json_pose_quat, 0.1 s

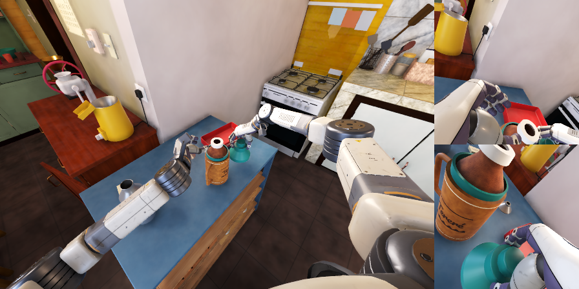R 665 -363 885, -1 0 -100, 60 80 0, 56, tips 15 11 124, 24 82 125, 7 83 125, -10 43 56, -22 42 51. L 581 -138 1047, 40 -81 -42, -90 -44 -1, 44, tips 15 -17 125, 21 -76 125, 4 -76 125, -12 -77 122, -28 -79 109. Base. Head -21 43. Camera 127 -30 1470, 68 -26 -68, -36 -93 0
{"right": {"position": [0.665, -0.363, 0.885], "rotation": [0.003, -0.315, -0.949, 0.000], "gripper": 0.056, "thumb": [0.015, 0.011, 0.124], "index": [0.024, 0.082, 0.125], "middle": [0.007, 0.083, 0.125], "ring": [-0.010, 0.043, 0.056], "little": [-0.022, 0.042, 0.051]}, "left": {"position": [0.581, -0.138, 1.047], "rotation": [0.283, 0.714, -0.449, 0.456], "gripper": 0.044, "thumb": [0.015, -0.017, 0.125], "index": [0.021, -0.076, 0.125], "middle": [0.004, -0.076, 0.125], "ring": [-0.012, -0.077, 0.122], "little": [-0.028, -0.079, 0.109]}, "base": [0.000, 0.000, 0.000], "head": [-0.368, 0.747]}

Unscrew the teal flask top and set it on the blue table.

{"right": {"position": [0.665, -0.363, 0.846], "rotation": [-0.001, -0.381, -0.925, 0.000], "gripper": 0.041, "thumb": [0.017, 0.041, 0.118], "index": [0.023, 0.066, 0.123], "middle": [0.006, 0.068, 0.122], "little": [-0.021, 0.041, 0.051]}, "left": {"thumb": [0.015, -0.017, 0.124], "little": [-0.028, -0.078, 0.109]}, "head": [-0.367, 0.747]}
